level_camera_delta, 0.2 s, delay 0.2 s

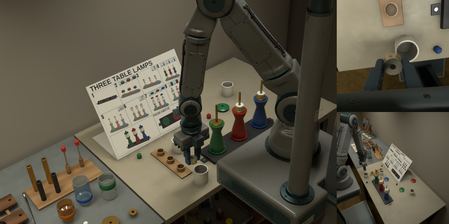R 7 1000 1144, -1 100 0, 82 1 57, 28. Base. Camera 1899, -4 57 82, 100 7 0

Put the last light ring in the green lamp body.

R536427573500508500492 B500500500
